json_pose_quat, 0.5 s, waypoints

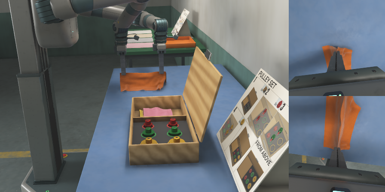R 377 14 888, 0 0 -100, 2 -100 0, 2. L 592 19 887, 0 0 -100, 2 -100 0, 2. Base. Camera 518 -1786 1379, -1 94 -33, 100 0 -4
{"right": {"position": [0.377, 0.014, 0.888], "rotation": [0.001, -1.000, -0.009, -0.001], "gripper": 0.002}, "left": {"position": [0.592, 0.019, 0.887], "rotation": [0.000, 1.000, 0.011, 0.000], "gripper": 0.002}, "base": [0.000, 0.000, 0.000]}

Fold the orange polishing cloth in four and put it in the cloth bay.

{"right": {"position": [0.374, 0.017, 0.937], "rotation": [0.001, -1.000, -0.009, 0.000], "gripper": 0.000}, "left": {"position": [0.590, 0.022, 0.935], "rotation": [0.000, 1.000, 0.012, -0.001], "gripper": 0.000}}
